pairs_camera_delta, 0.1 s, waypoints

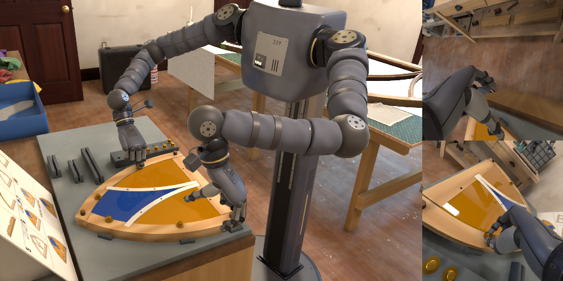R -240 79 1310, -3 90 45, 55 38 -74, 2, tips 16 34 124, 16 57 125, 7 45 64, -10 43 57, -22 42 52. L 7 171 861, -36 77 53, -88 -47 8, 84, tips 3 26 116, 21 -73 126, 2 -74 126, -10 -40 67, -22 -39 60. Base. Camera 761, 3 -88 -47

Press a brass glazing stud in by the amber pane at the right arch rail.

R: position x=+0 y=+7 z=+6 rotation rx=-0.1 ry=-0.1 rz=-0.7 grip=-2 thumb thumb_x=+0 thumb_y=+7 thumb_z=-1 index index_x=+1 index_y=-6 index_z=-2 middle middle_x=+0 middle_y=+0 middle_z=+0 ring ring_x=+0 ring_y=+0 ring_z=+0 little little_x=+0 little_y=+0 little_z=+0 | L: position x=-4 y=+3 z=+0 rotation rx=+0.2 ry=+0.1 rz=-0.2 grip=-1 thumb thumb_x=-1 thumb_y=+0 thumb_z=+0 index index_x=+0 index_y=+1 index_z=+0 middle middle_x=+0 middle_y=+0 middle_z=+0 ring ring_x=+0 ring_y=+0 ring_z=-1 little little_x=+0 little_y=+0 little_z=-1 | base forward=+0 left=+0 turn_left=+0.0
